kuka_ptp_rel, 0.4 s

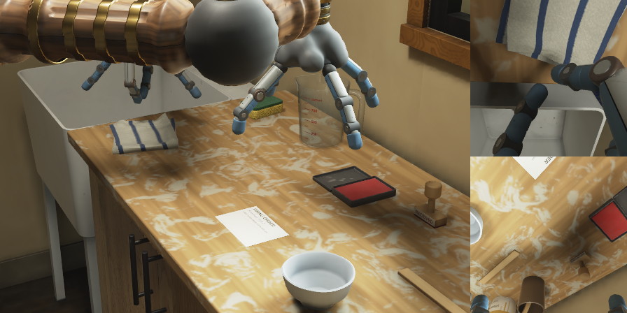R joints 55 92 -87 105 92 -92 50, 672 -296 1117, 0 0 -100, 100 1 0, 195, tips 0 -136 159, 138 0 162, 0 138 162, -138 0 162. L joints -42 89 103 115 -84 -81 -25, 592 332 977, -3 -4 -100, -67 -74 5, 13, tips 0 18 177, 143 0 160, 0 -15 176, -141 0 162. Torso joints 392. Camera -23 -1371 1635, 41 81 -42, 89 -46 -1

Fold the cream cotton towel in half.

R: PTP_REL {A1 -0.05, A2 0.90, A3 1.02, A4 -0.20, A5 1.14, A6 -0.77, A7 -0.06}
L: PTP_REL {A1 -0.17, A2 2.13, A3 0.64, A4 0.46, A5 -1.01, A6 0.61, A7 15.28}
L: GRIP(21.6)
L: SET_thumb({thumb_x 0.0, thumb_y 3.9, thumb_z 2.6})
L: SET_index({index_x 2.3, index_y 0.0, index_z -2.4})
L: SET_middle({middle_x 0.0, middle_y -6.4, middle_z 3.3})
L: SET_ring({ring_x -0.9, ring_y 0.0, ring_z -0.7})
SET_torso({t1 -14.2})
